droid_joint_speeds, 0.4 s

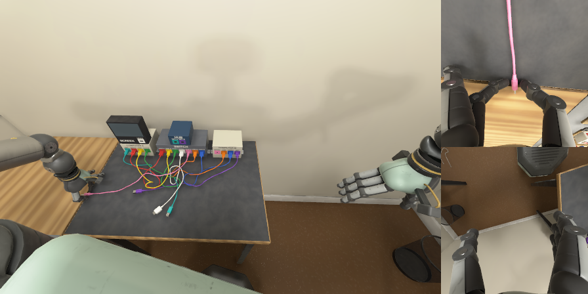R joints 144 57 -140 125 -74 21 59, 424 -330 276, 0 0 -100, 0 100 0, 126, tips 0 -75 145, 23 74 147, 0 74 147, -23 74 147. L joints 88 93 -120 89 -60 -9 101, 307 674 18, -4 17 -98, -97 -25 -1, 19, tips 0 19 144, 23 -96 135, 0 -17 147, -23 -103 129. Torso joints 797. Base. Camera 130 21 700, 64 17 -75, 25 -97 0

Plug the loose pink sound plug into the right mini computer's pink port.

[0.00, -0.01, 0.00, 0.00, 0.00, 0.00, 0.00, 0.00, 0.000, 0.000, 0.000, 0.000, 0.000, 0.000, 0.000, 0.000, 0.000, 0.000, 0.000, 0.000, -0.02, -0.02, -0.01, -0.02, 0.03, 0.01, 0.01, 0.90, 0.000, -0.011, 0.002, 0.000, -0.008, -0.006, 0.000, 0.011, 0.000, 0.000, 0.000, 0.000, 0.000, 0.000, 0.000, 0.000]
